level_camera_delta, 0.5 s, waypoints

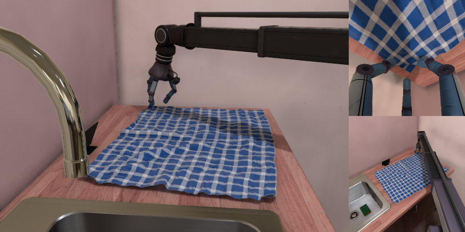R -69 319 1224, -19 96 19, -98 -17 -15, 51, tips 0 -34 147, 29 17 147, -29 17 147. Camera 369, 0 30 95, 100 1 0

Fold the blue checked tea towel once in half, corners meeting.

R472498531502499502501t500500500i500500500m500500500
